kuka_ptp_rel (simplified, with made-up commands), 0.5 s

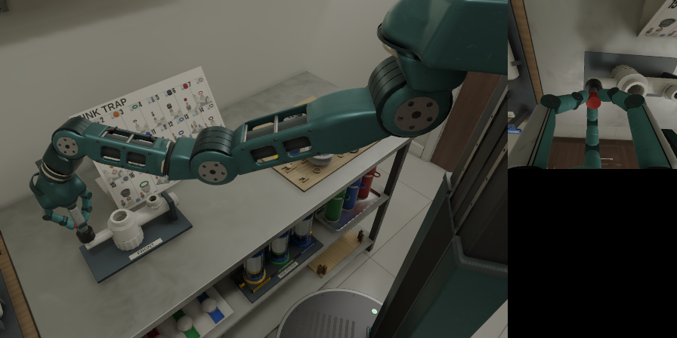R joints -12 60 44 12 -66 162, 707 154 154, 1 1 -100, -88 -48 -1, 16, tips 0 -14 151, 15 9 151, -14 8 151. Torso joints 655. Base. Camera 171 530 783, 21 -70 -68, -96 -27 -2

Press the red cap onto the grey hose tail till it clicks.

PTP_REL {A1 -0.01, A2 0.63, A3 -3.77, A4 0.32, A5 2.96, A6 -0.72}
GRIP(23.9)
SET_thumb({thumb_x 0.0, thumb_y 0.9, thumb_z -0.8})
